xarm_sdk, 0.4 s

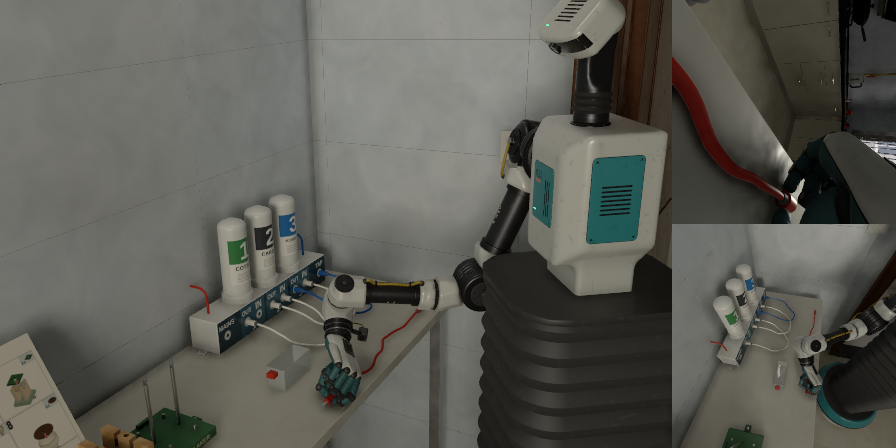R 478 -93 821, 58 38 -72, -55 84 0, 6, tips 17 32 106, 18 63 108, 6 43 74, -10 40 66, -21 39 60. Base. Camera 561 1136 1646, -9 -94 -33, -99 11 -4
arm.set_servo_cartesian([478.1, -92.6, 821.5, -179.9, 44.0, -146.7])
arm.set_gripper_position(57)
arm.move_thumb(17.2, 31.6, 106.2)
arm.move_index(17.8, 62.7, 107.7)
arm.move_middle(6.1, 43.4, 74.0)
arm.move_ring(-9.7, 40.0, 65.8)
arm.move_little(-21.1, 39.1, 59.6)
base.move(0.0, 0.0, 0.0)

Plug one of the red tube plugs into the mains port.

arm.set_servo_cartesian([477.9, -93.4, 819.1, -179.8, 43.9, -146.7])
arm.set_gripper_position(0)
arm.move_thumb(18.1, 40.6, 101.2)
arm.move_index(19.8, 51.3, 101.8)
arm.move_middle(6.1, 43.4, 71.0)
arm.move_ring(-9.7, 40.0, 62.8)
arm.move_little(-21.1, 39.1, 56.6)
base.move(0.1, 0.0, 0.0)
